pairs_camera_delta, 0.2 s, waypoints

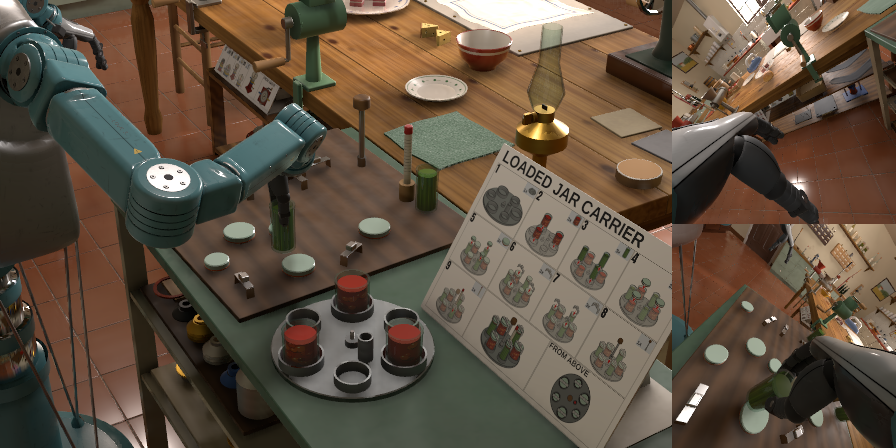R -91 -22 1785, 1 85 52, -19 -51 84, 35, tips 15 23 124, 21 73 125, 4 72 125. L -538 -319 2268, 1 85 52, -55 44 -71, 96, tips 15 12 123, 21 -106 124, 4 -106 125. Base. Camera 1036, -1 -85 -52

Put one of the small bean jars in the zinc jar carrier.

R: position x=+20 y=+43 z=-71 rotation rx=+0.0 ry=+12.3 rz=+7.5 grip=-15 thumb thumb_x=+3 thumb_y=+30 thumb_z=-10 index index_x=-1 index_y=-21 index_z=-6 middle middle_x=+1 middle_y=-8 middle_z=-3 | L: position x=+0 y=+0 z=+0 rotation rx=-0.2 ry=+0.3 rz=+0.4 | base forward=+0 left=-1 turn_left=+0.0
